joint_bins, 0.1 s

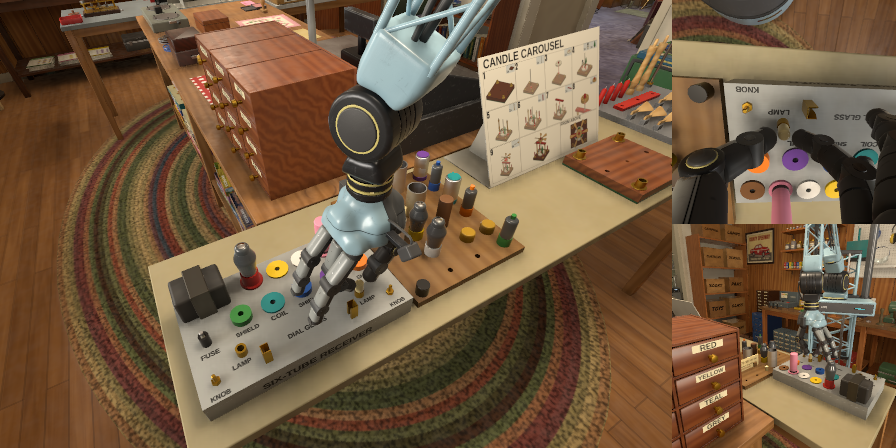R joints 23 32 15 123 -12 24 -64, 596 -83 94, 3 5 -100, 43 90 6, 16, tips 0 -20 174, 30 97 175, 0 19 177, -30 98 175. Torso joints 506. Camera 398 239 560, 44 -59 -68, -82 -58 -3

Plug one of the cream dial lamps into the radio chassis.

132 123 131 126 130 135 124 20 128 130 128 128 128 128 128 125 127 128 127 129 128
